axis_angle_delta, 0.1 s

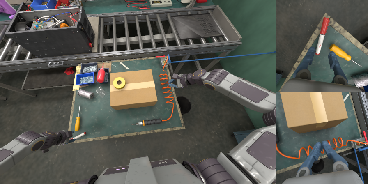R 455 -249 911, 30 48 -82, 94 -2 34, 0. L 216 429 778, 0 -1 -100, 94 33 0, 35. Base. Camera 215 -7 1444, 36 -4 -93, -12 -99 0

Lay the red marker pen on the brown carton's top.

right position: 0.0 0.0 0.0; rotation: -0.97 0.15 -0.19 0.1
left position: -1.2 1.5 -1.0; rotation: 0.67 -0.25 0.70 0.3
base: 0.0 0.0 0.0
